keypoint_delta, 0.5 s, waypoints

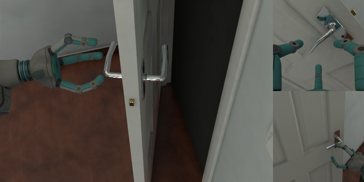R -151 911 731, 99 -7 13, 9 98 -20, 95, tips 0 -58 179, 49 29 179, -49 29 179. Camera 1918, -3 83 56, 100 4 0

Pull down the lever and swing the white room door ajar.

R423488491513488507490559490t500478500i520512500m480512500
